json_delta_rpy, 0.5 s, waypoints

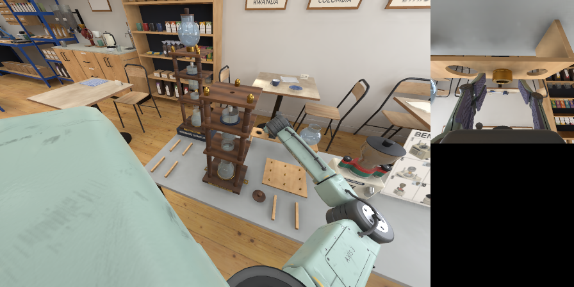R 887 326 127, 70 32 -64, -43 90 -1, 64. Base. Head 48 42. Camera 212 62 616, 50 55 -67, 74 -67 0

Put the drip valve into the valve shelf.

{"arm": {"position": {"x": 0.1, "y": 0.5, "z": -0.9}, "rotation": {"roll": 0.3, "pitch": 0.4, "yaw": 0.0}, "grip": 0.27}, "base": {"forward": 0.2, "left": 0.1, "turn_left": 0.0}, "head": {"pan": -0.1, "tilt": 0.0}}
